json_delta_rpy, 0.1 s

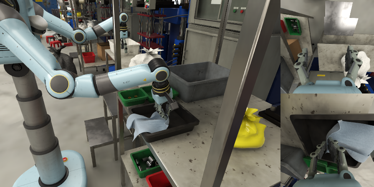R 572 -477 68, 28 13 -95, -96 0 -29, 3. L 615 241 166, 0 0 -100, 0 100 0, 104. Camera 225 -1023 497, 34 82 -46, 92 -38 1

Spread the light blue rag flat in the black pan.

{"right": {"position": {"x": 2.3, "y": -0.8, "z": -0.2}, "rotation": {"roll": -0.1, "pitch": -0.3, "yaw": -0.1}, "grip": 0.00}}
